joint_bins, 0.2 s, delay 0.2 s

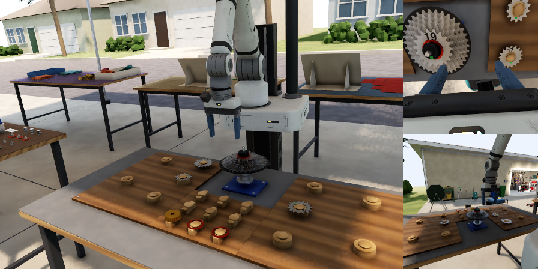R joints -2 21 128 1 31 9, 465 16 159, 1 1 -100, -14 -99 -1, 83. Torso joints 578. Base. Camera 1446 383 514, -86 -40 -32, -39 92 -9

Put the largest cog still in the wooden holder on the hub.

146 137 137 127 110 104 203 128 128 128 128
